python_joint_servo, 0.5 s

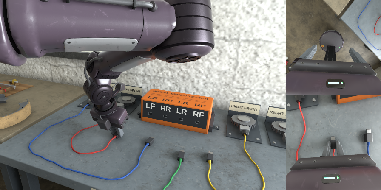R joints -5 89 -20 115 -53 -33 147, 410 -458 839, 33 -27 -91, -64 -77 0, 18. L joints 137 12 -106 124 -58 35 -155, 307 -16 1062, 0 0 -100, 0 -100 0, 110. Torso joints 728. Base. Camera -225 -390 1242, 90 -22 -38, -24 -97 1
right.servo_j([-0.095, 1.555, -0.351, 2.009, -0.928, -0.578, 2.570])
right.gripper.move(0.018)
left.servo_j([2.399, 0.207, -1.845, 2.157, -1.016, 0.618, -2.698])
left.gripper.move(0.110)
torso.move(0.728)
base.move(0.000, 0.000, 0.000)

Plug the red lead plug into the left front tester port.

right.servo_j([-0.043, 1.872, -0.502, 1.998, -0.718, -0.306, 2.570])
right.gripper.move(0.000)
left.servo_j([2.399, 0.206, -1.845, 2.156, -1.016, 0.619, -2.697])
